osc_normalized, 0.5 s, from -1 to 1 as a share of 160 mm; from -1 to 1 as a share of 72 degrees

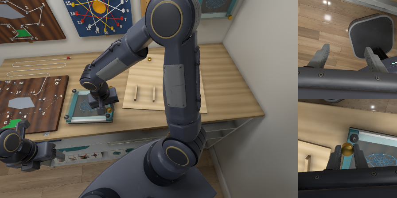R 387 -74 101, 0 0 -100, 31 95 0, 24. L 311 200 121, 0 0 -100, -35 -94 0, 72. Base. Head -36 58. Camera 28 -40 690, 43 -31 -85, -59 -81 0

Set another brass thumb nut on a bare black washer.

[-0.033, 0.088, -0.049, -0.001, 0.001, 0.116, 0.71, 0.000, 0.000, 0.000, 0.000, 0.000, 0.000, -0.32, 0.000, 0.000, 0.000, 0.000, 0.000]
